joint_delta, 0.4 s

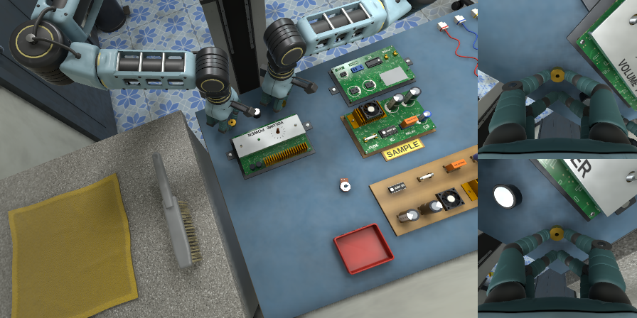R joints 84 36 -102 115 -99 82 -60, 369 -102 18, -6 -6 -100, 78 -63 0, 15, tips 18 -16 130, 19 15 131, -19 6 128, -19 -6 128. L joints 54 31 -74 117 -115 96 40, 347 45 18, -6 -8 -100, 78 -63 0, 15, tips 19 16 130, 19 -16 131, -19 -5 127, -19 7 128. Torso joints 713. Base. Camera 731 -40 660, -35 -7 -93, 19 97 -14

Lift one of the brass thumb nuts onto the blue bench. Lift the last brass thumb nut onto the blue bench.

R501501501501502501500505t500496500i500503500m500503500r500497500 L501500502500502502504505t500503500i500496500m500497500r500503500 B500500500
